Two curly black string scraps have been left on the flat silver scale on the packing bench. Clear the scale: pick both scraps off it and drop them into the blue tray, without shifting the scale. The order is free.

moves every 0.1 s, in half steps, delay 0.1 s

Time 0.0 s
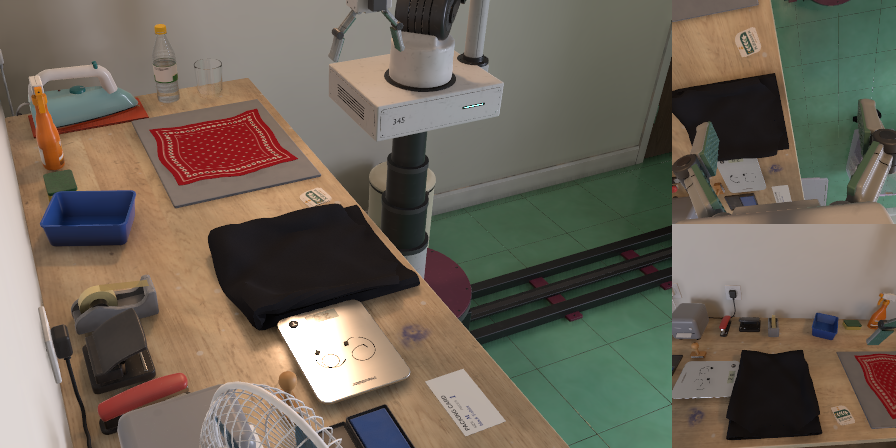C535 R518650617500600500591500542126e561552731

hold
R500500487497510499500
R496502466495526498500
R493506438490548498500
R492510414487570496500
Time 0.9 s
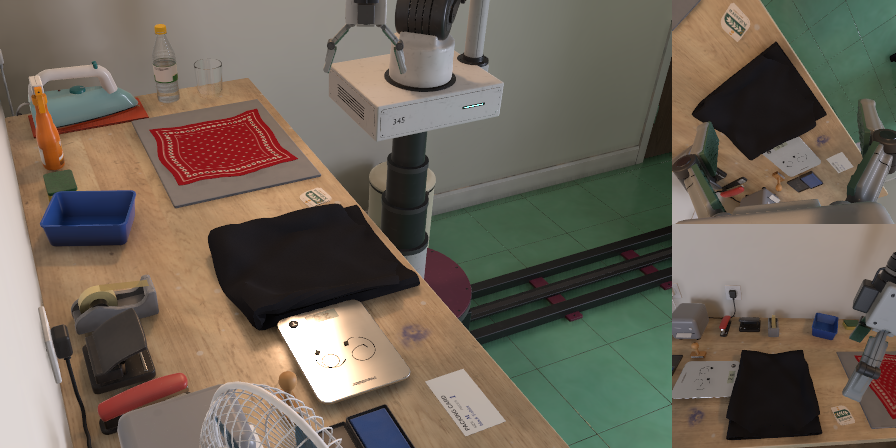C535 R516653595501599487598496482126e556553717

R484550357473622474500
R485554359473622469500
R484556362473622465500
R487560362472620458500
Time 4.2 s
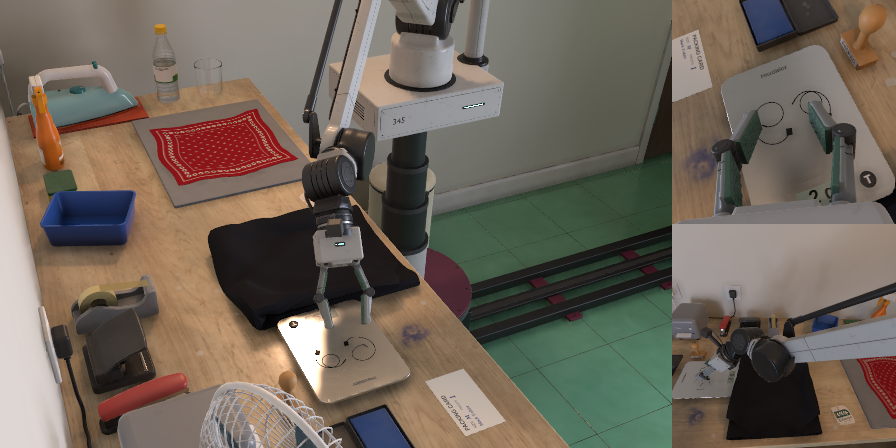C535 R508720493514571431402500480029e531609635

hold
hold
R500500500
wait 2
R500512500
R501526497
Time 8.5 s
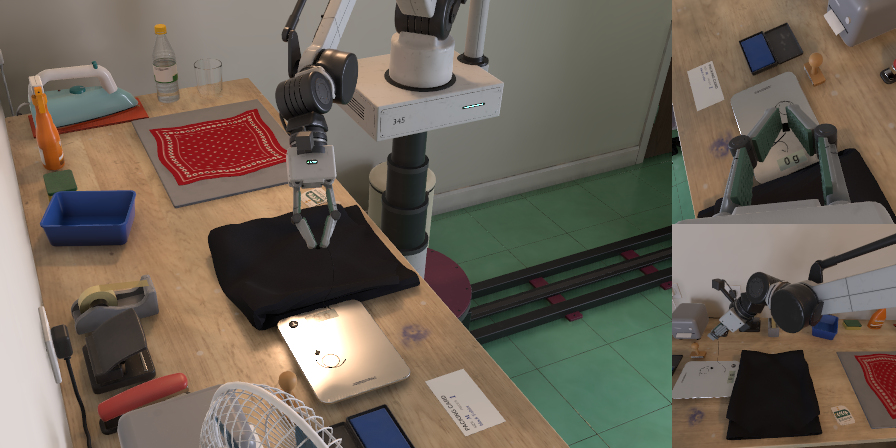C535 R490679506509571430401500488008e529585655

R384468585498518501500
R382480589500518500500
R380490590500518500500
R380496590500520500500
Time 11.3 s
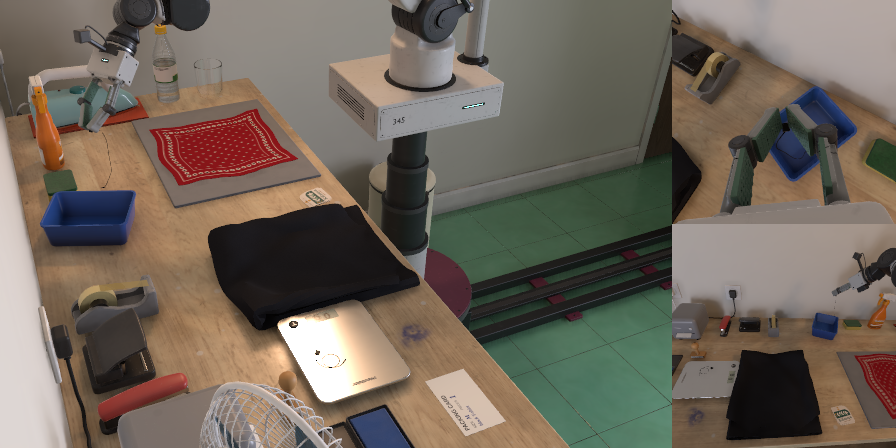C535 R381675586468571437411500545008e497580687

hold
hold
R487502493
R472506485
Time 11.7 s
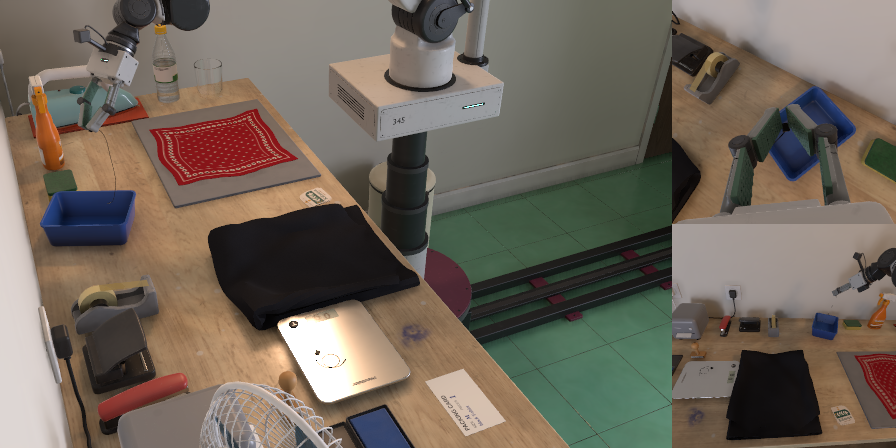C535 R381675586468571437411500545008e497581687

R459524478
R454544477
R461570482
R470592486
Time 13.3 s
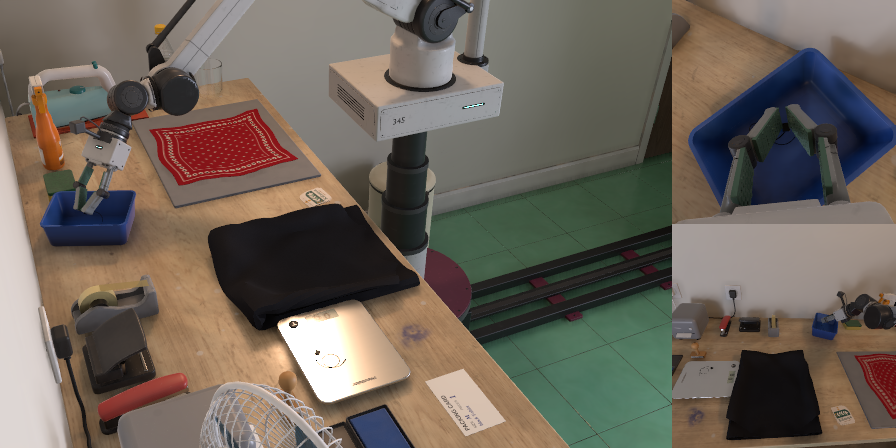C535 R372723581468571437411500545018e477610675

hold
hold
hold
hold
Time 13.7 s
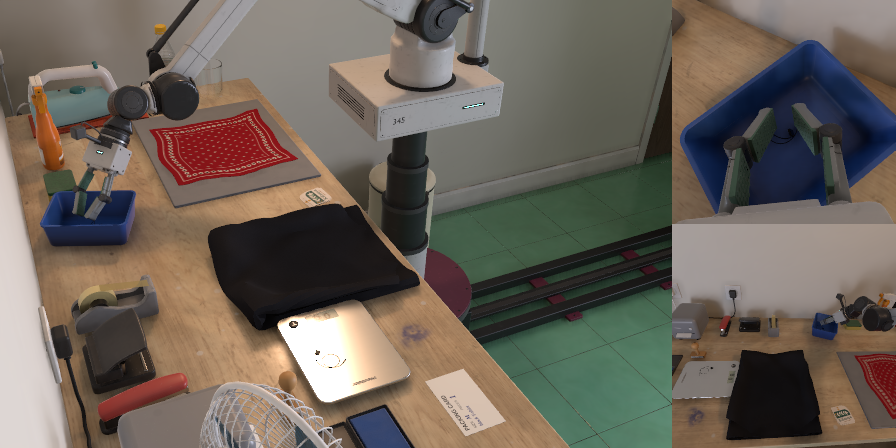C535 R372724581468571437411500545020e477610674

hold
hold
hold
hold
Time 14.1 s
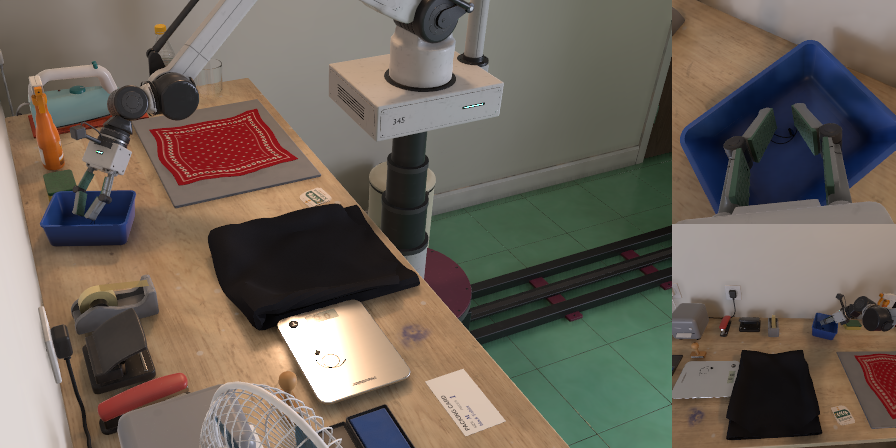C535 R372724581468571437411500545020e477610674

hold
hold
hold
hold
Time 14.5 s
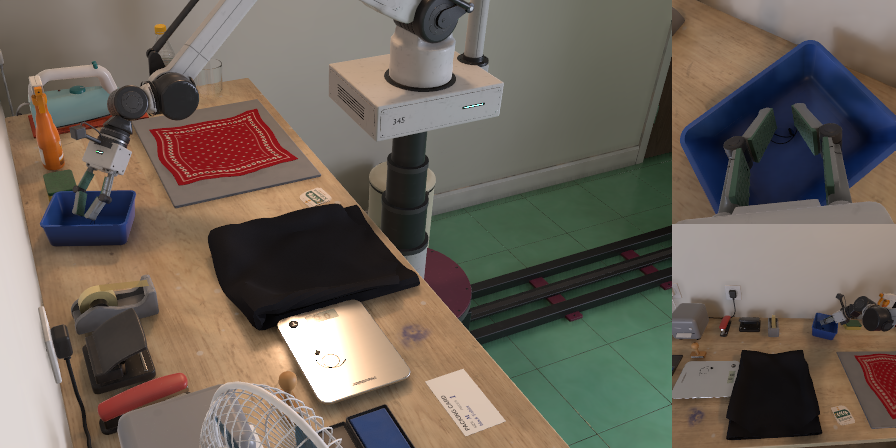C535 R372724581468571437411500545020e477610674

hold
hold
hold
hold
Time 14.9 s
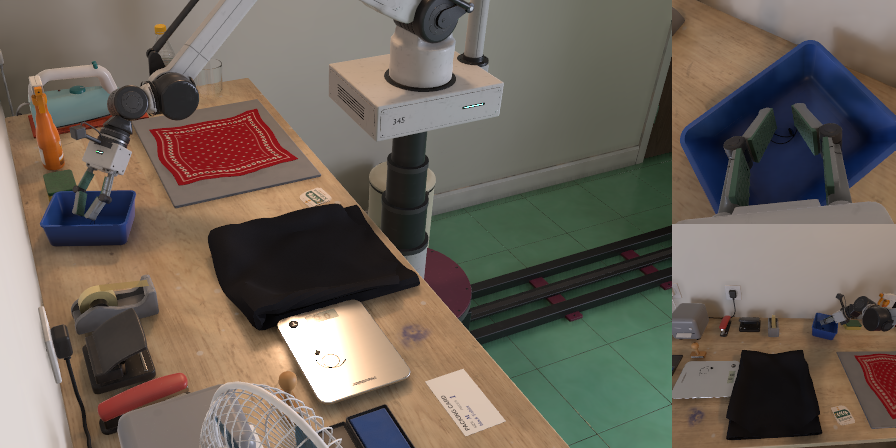C535 R372724581468571437411500545020e477610674

hold
hold
hold
hold
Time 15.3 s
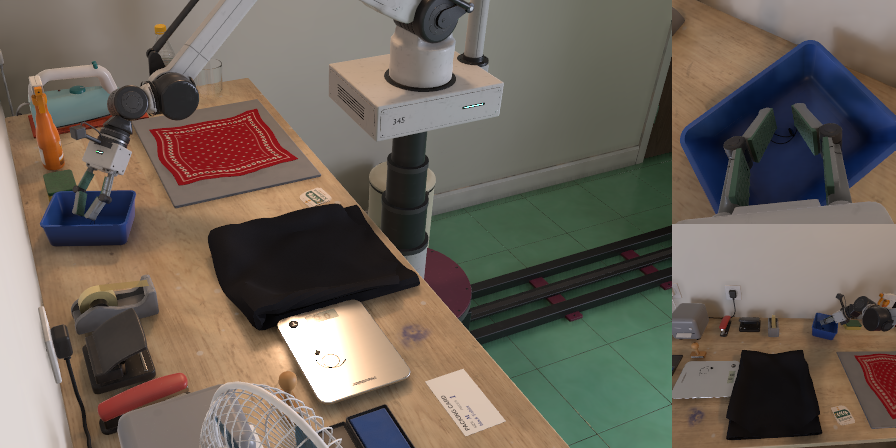C535 R372724581468571437411500545020e477610674

R502480499
R505458497
R517432489498498501500
R531418477498496501500
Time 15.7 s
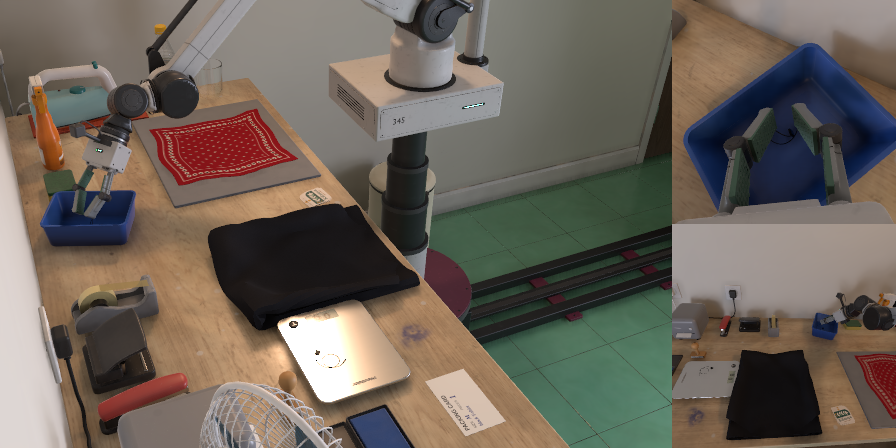C535 R372719581468571437411500545020e479607675

R554414456500492500500
R579420439500490500500
R600436423500488500500
R610454416500490500500
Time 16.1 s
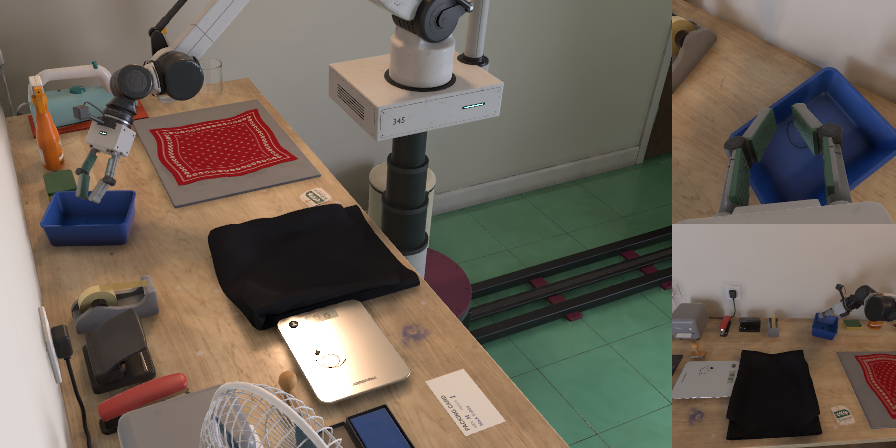C535 R381708574471571436409500542020e486598674

R616472411500490500500
R618486407500490500500
R620494406500490500500
R620498406500492500500
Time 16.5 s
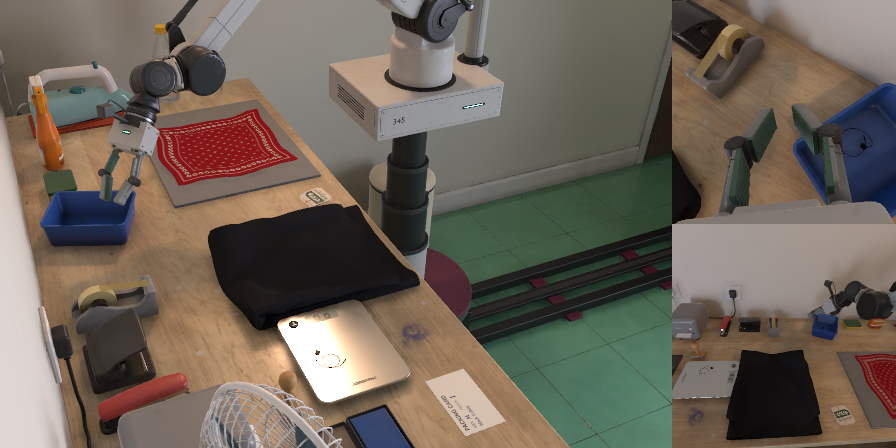C535 R398703561474571434407500537020e495594669

R621500408500492500500
R621500408500492500500
R621500408500492500500
R621500408500490500500
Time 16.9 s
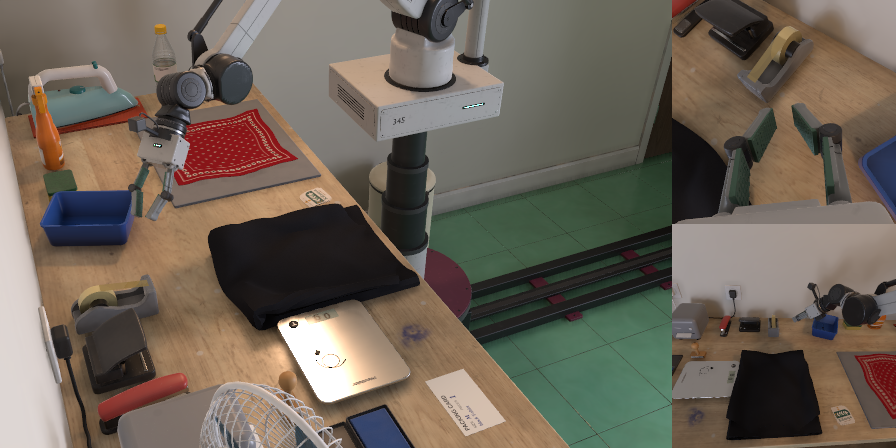C535 R419703545477571433405500532020e503592663

R622500405500490500500
R621500408
R620500406498492501500
R621500408499492498500
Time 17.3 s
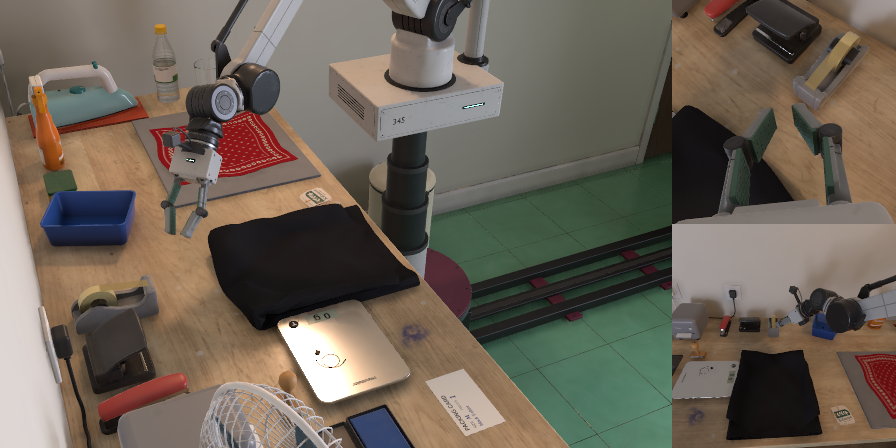C535 R435703532479571433404500529020e510592657

R621500408499492498500
R621500408500492500500
R623500407500492500500
R622500405498492501500
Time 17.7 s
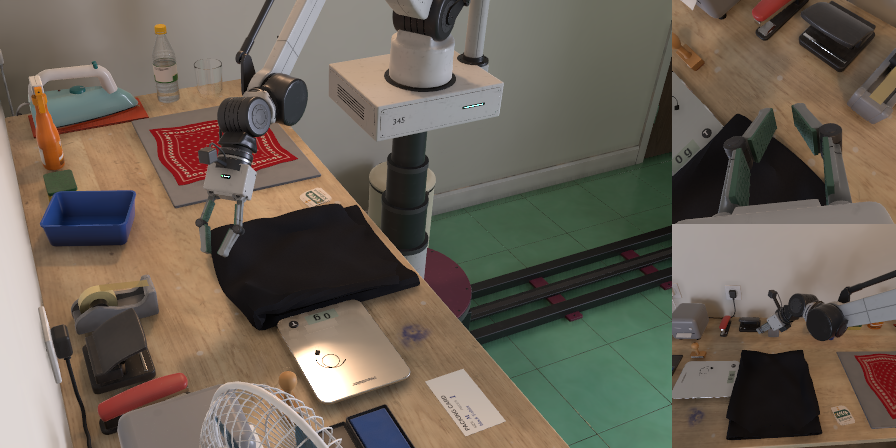C535 R456703516483571432403500524020e518594651

R620500406500492500500
R620504406500492500500
R621512408500492500500
R618522410499492498500
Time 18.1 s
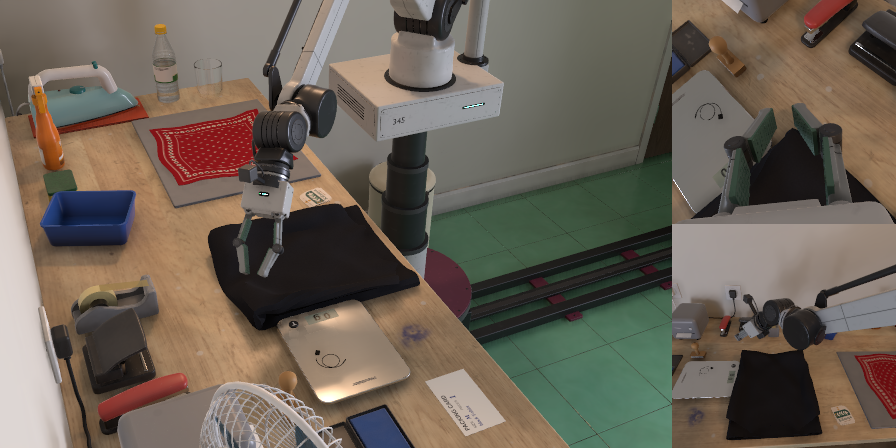C535 R472703504485571431402500521020e525598644

R611542415497492499500
R600560423498490501500
R581576440
R558582456500492500500
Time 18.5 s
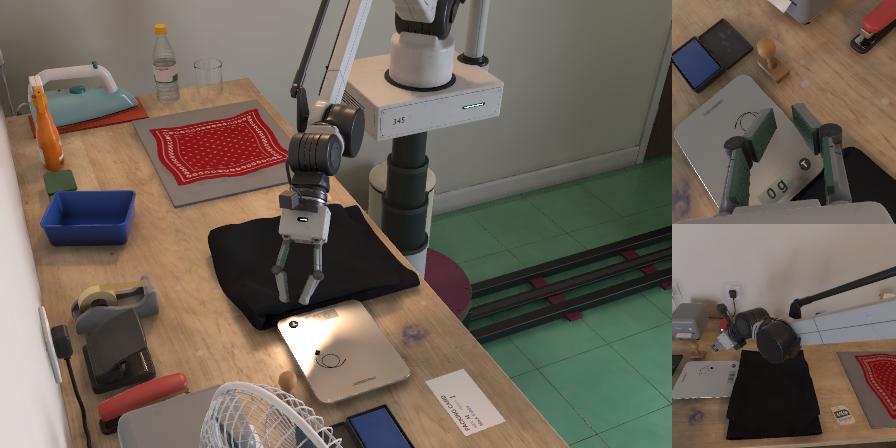C535 R491711490489571430401500516020e531606636

R535576475
R518564486
R508542494
hold
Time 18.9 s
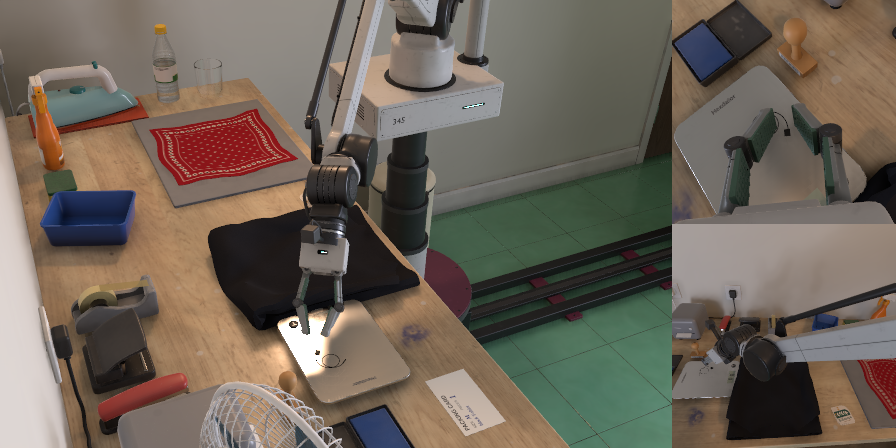C535 R495721487490571430401500514020e531614632

hold
hold
hold
R500516500
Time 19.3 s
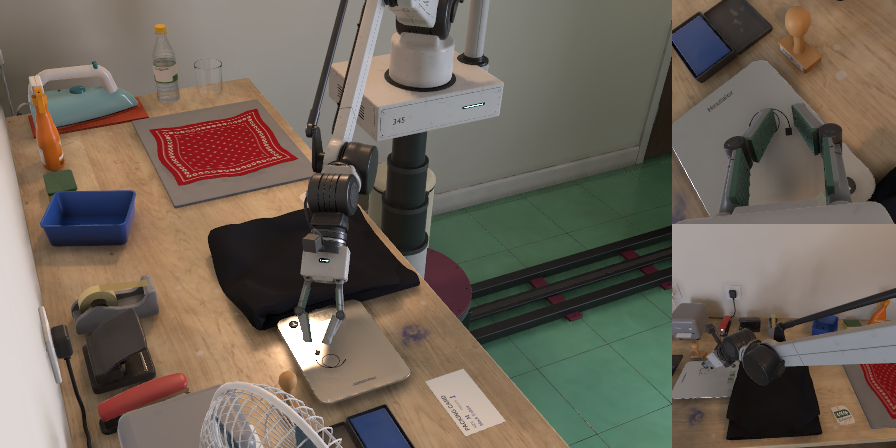C535 R495723486490571430401500514020e531614631

R500528500
R500536500
R500534500
R500526500
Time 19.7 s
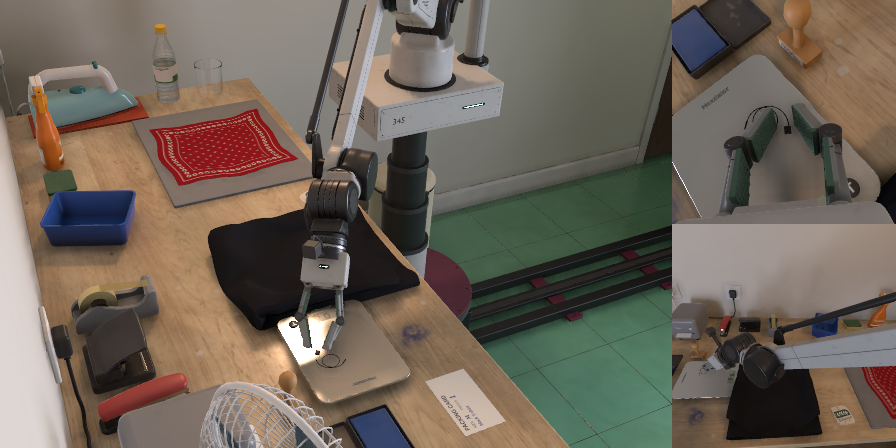C535 R495728486490571430401500514020e531617630

R500518500
R500512500
hold
hold
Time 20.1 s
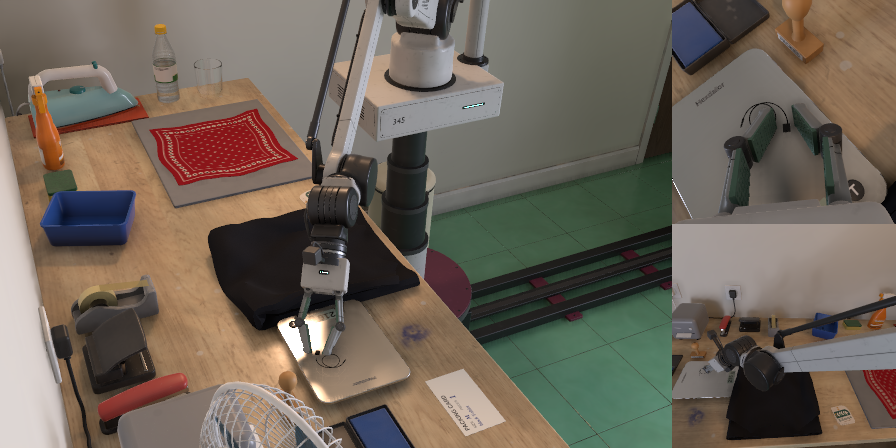C535 R495729486490571430401500514020e531618629

R500504500500500500490
R500504500500500500490
R500504500500500500491
hold
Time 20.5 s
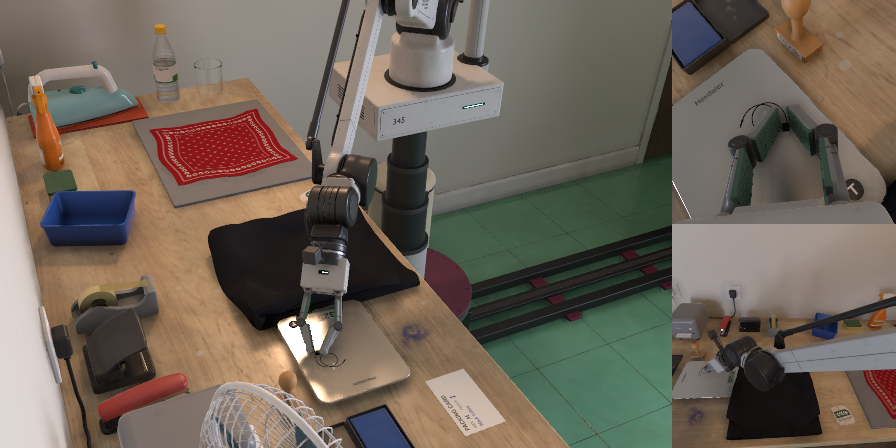C535 R495729487490570430401500514009e531618629

R499504498502500499497
hold
R499502498
R500492500
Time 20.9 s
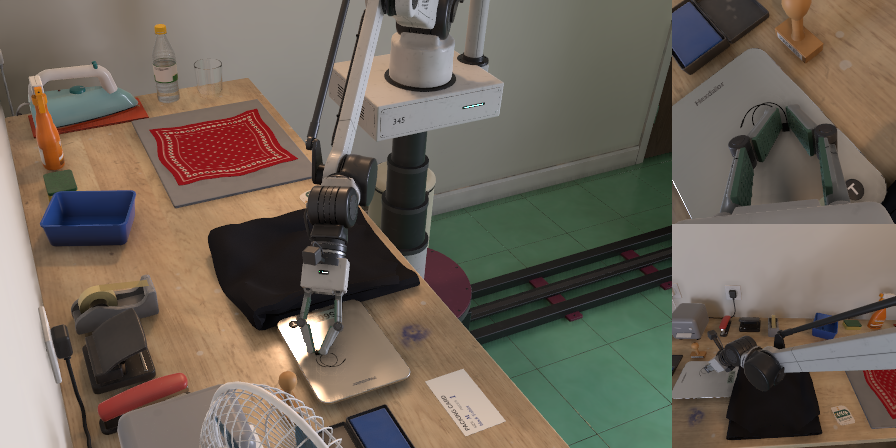C535 R495729487490571430401500514008e531618629

R496478502
R490456507
R482442514
R482450514
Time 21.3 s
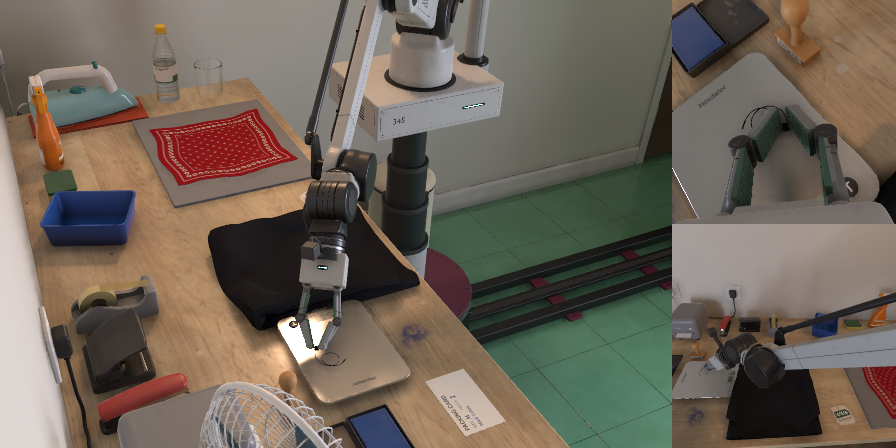C535 R494723488490571430401500514008e531615631

hold
hold
R500496500
hold
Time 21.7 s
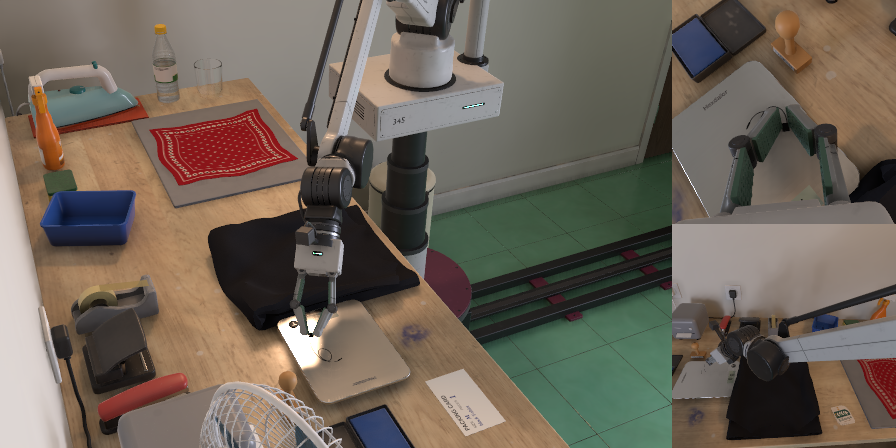C535 R493721488490571430401500514008e530612633

hold
hold
hold
R499474503
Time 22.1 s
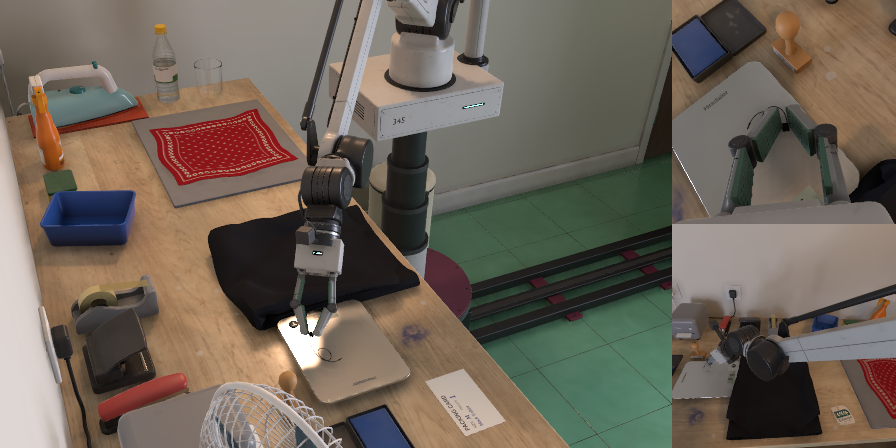C535 R493721488490571430401500514008e530612633

R496446505
R492412506
R489388510500502500500
R482370514
